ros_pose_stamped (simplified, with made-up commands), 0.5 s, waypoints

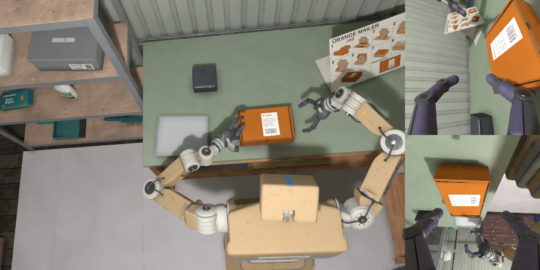R 470 -145 976, -2 58 -82, -100 -4 0, 100, tips 0 -59 146, 0 58 146. L 462 124 972, 68 -68 -28, -38 0 -93, 46, tips 0 31 146, 0 -31 147. Base. Camera -140 165 2620, 32 8 -94, -3 -100 -9
right_pose: {position: {x: 0.4699, y: -0.1452, z: 0.9756}, orientation: {x: -0.685, y: 0.662, z: 0.219, w: 0.209}}
right_gripper: {position: 0.1002}
right_thumb: {thumb_x: 0.0000, thumb_y: -0.0589, thumb_z: 0.1462}
right_index: {index_x: 0.0000, index_y: 0.0579, index_z: 0.1462}
left_pose: {position: {x: 0.4624, y: 0.1241, z: 0.9718}, orientation: {x: -0.403, y: 0.691, z: -0.579, w: 0.156}}
left_gripper: {position: 0.0457}
left_thumb: {thumb_x: 0.0000, thumb_y: 0.0312, thumb_z: 0.1456}
left_index: {index_x: 0.0000, index_y: -0.0311, index_z: 0.1466}
base: {forward: 0.0000, left: 0.0000, turn_left: 0.000}

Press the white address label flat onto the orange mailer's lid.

finished: true
